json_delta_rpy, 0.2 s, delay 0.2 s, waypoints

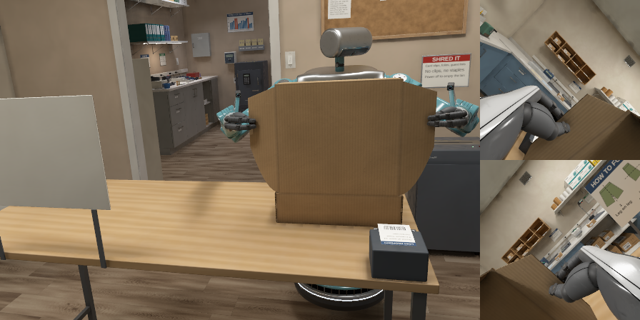R 733 -247 317, 45 89 -1, 89 -45 -1, 0, tips 15 36 125, 21 49 125, 4 50 124. L 733 249 317, 46 -89 0, -89 -46 0, 0, tips 15 -39 124, 19 -52 126, 5 -53 126. Base. Camera 1906 21 536, -93 -25 -27, -24 97 -7

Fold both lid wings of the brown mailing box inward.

{"right": {"position": {"x": -24.3, "y": 14.5, "z": 0.0}, "rotation": {"roll": -0.1, "pitch": -0.4, "yaw": -11.4}, "thumb": {"thumb_x": 2.1, "thumb_y": 21.1, "thumb_z": -7.7}, "index": {"index_x": -1.0, "index_y": -7.0, "index_z": -4.0}, "middle": {"middle_x": 0.4, "middle_y": -2.9, "middle_z": -1.9}}, "left": {"position": {"x": -21.8, "y": -15.8, "z": 0.0}, "rotation": {"roll": 0.2, "pitch": -0.1, "yaw": 10.5}, "thumb": {"thumb_x": 2.1, "thumb_y": -19.1, "thumb_z": -7.4}, "index": {"index_x": 0.6, "index_y": 13.3, "index_z": -5.5}, "middle": {"middle_x": 0.0, "middle_y": 8.9, "middle_z": -4.9}}, "base": {"forward": -0.3, "left": 0.0, "turn_left": 0.0}}
